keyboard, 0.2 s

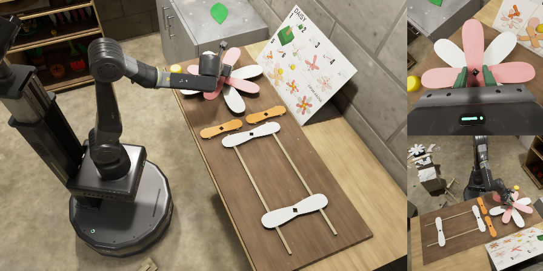R 87 951 977, 28 73 62, 92 0 -40, 35. Base. Camera 1873, 0 83 56, 100 -1 0

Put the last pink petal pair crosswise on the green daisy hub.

> f4 s1 x34
